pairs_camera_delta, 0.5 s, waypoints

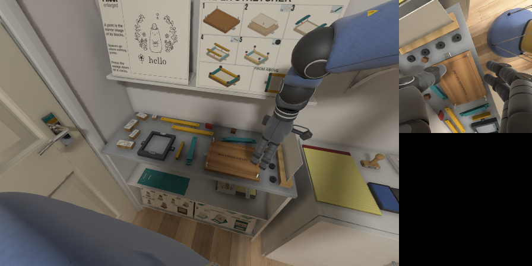R 242 76 578, 1 71 70, -65 53 -54, 79, tips 0 -51 176, 15 50 178, -15 50 178. Base. Head 40 44. Camera 619, 0 -72 -69

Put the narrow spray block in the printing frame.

position x=+2 y=+1 z=+0 rotation rx=+0.0 ry=+0.1 rz=+0.1 grip=+1 thumb thumb_x=+0 thumb_y=+0 thumb_z=+0 index index_x=+0 index_y=+0 index_z=+0 middle middle_x=+0 middle_y=+0 middle_z=+0 | base forward=-10 left=+18 turn_left=+2.2
